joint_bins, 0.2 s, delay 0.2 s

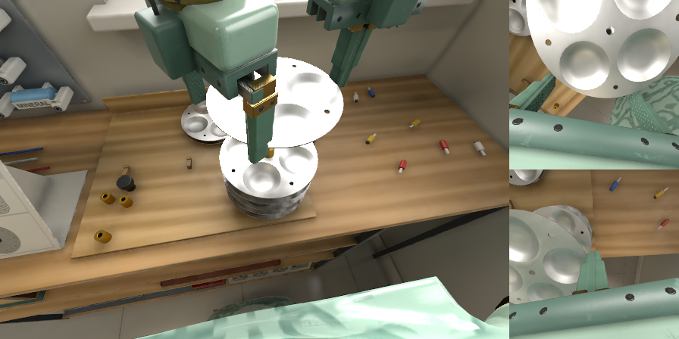R joints 128 42 -85 114 -110 129 19, 418 -170 272, 1 -1 -100, 17 -99 1, 0. L joints 147 13 -99 107 159 -94 56, 364 -8 270, 2 -2 -100, -87 -49 -1, 110. Torso joints 238. Base. Camera 179 -12 439, 54 -9 -84, -17 -99 0

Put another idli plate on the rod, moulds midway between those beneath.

124 129 128 132 127 125 132 0 125 128 127 132 123 132 129 255 128 128 128 128
